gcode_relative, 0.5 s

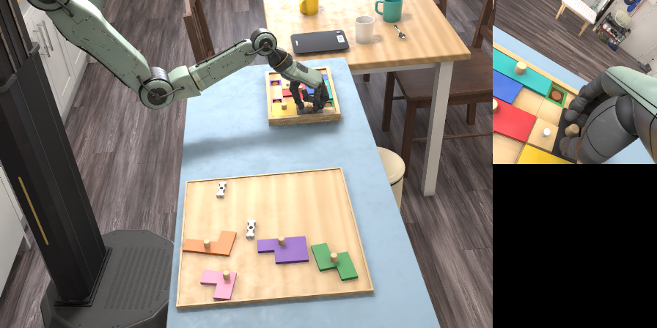R 712 203 849, 1 1 -100, 100 -4 1, 25, tips 20 32 148, 31 76 150, 8 78 149, -13 48 76. Base. Camera 746 -1364 1848, -13 78 -61, 99 9 -9

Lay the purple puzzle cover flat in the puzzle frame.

G91 G1 X-6.4 Y-51.7 Z42.7 A0.0 B0.3 C-3.1 S21.9
M100 (thumb) -0.8 4.2 -0.1
M100 (ring) 0.0 -0.1 1.0
